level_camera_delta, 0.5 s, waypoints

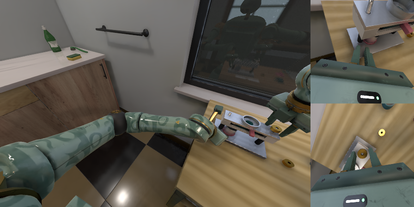R 434 311 218, 24 97 6, 23 1 -97, 38. L 283 406 268, 71 61 35, 46 -1 -89, 14. Base. Camera 437, 0 67 75, 100 0 0

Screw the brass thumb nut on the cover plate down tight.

R502499501492487531500 L500505500499500501500 B500500500
